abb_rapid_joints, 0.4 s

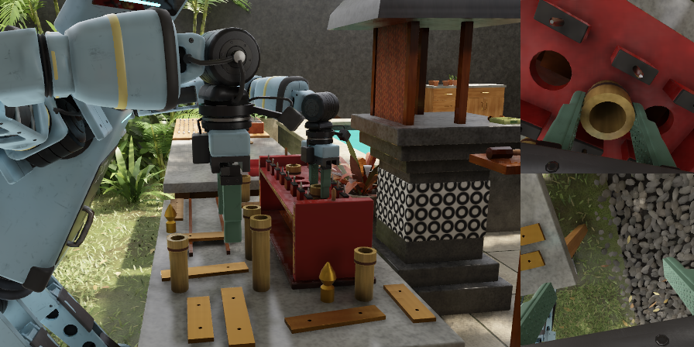R joints 52 108 -17 114 109 -92 17, 352 -507 304, 0 0 -100, 0 -100 0, 110. L joints 126 5 -108 57 107 -81 -116, 618 40 191, 0 0 -100, 26 -97 1, 45. Torso joints 402. Base. Camera 306 -1151 506, 13 97 -22, 99 -14 -1
T_ROB_R: MoveAbsJ [52.4,107.9,-16.7,113.6,108.5,-92.1,17.4], vmax, fine, tool0;
T_ROB_R: g_MoveTo 110.0;
T_ROB_L: MoveAbsJ [126.2,5.1,-107.6,57.0,106.9,-80.9,-115.8], vmax, fine, tool0;
T_ROB_L: g_MoveTo 45.1;
Set_torso [402.2];
Set_base [0.0,0.0,0.0];

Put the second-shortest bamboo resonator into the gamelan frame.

T_ROB_R: MoveAbsJ [52.4,107.9,-16.5,113.5,108.7,-92.2,17.4], vmax, fine, tool0;
T_ROB_L: MoveAbsJ [125.5,5.1,-108.3,57.2,106.7,-79.8,-115.7], vmax, fine, tool0;
T_ROB_L: g_MoveTo 35.4;
Set_torso [400.7];
Set_base [-0.1,0.3,0.0];
